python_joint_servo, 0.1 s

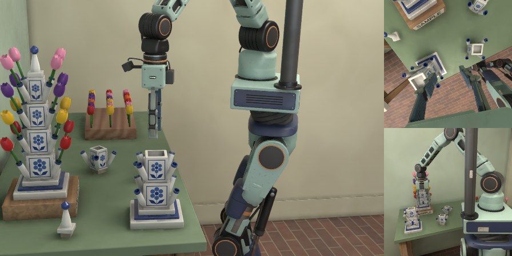R joints -60 36 2 96 -2 48 56, 276 460 223, 0 0 -100, 12 -99 0, 69. Torso joints 425. Base. Camera -75 1792 643, 17 -94 -29, -98 -19 3
arm.servo_j([-1.053, 0.625, 0.037, 1.677, -0.030, 0.843, 0.979])
arm.gripper.move(0.069)
torso.move(0.425)
base.move(0.000, 0.000, 0.000)

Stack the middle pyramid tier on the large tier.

arm.servo_j([-0.993, 0.580, 0.015, 1.819, -0.014, 0.745, 0.970])
